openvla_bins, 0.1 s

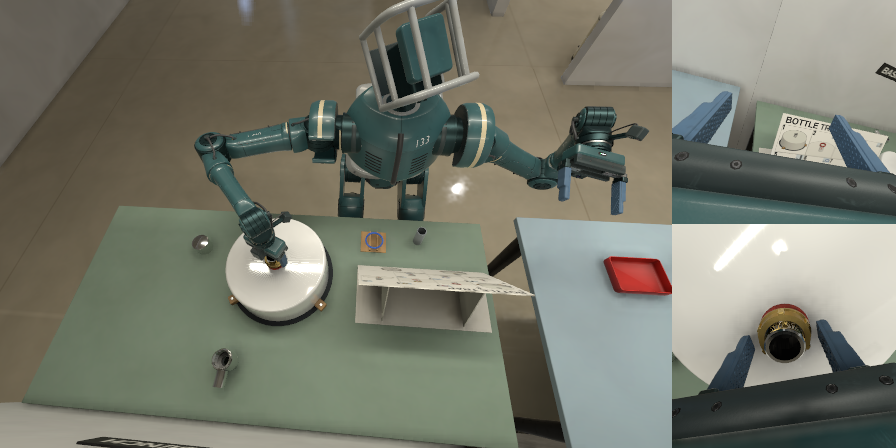R -190 100 920, 3 50 87, 87 42 -27, 70. L 558 -48 667, -25 94 -24, -97 -25 -1, 110. Base. Camera 1736, -3 -48 -87

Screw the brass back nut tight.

128 128 128 127 107 92 163 128 128 128 128 128 128 255 128 128 128
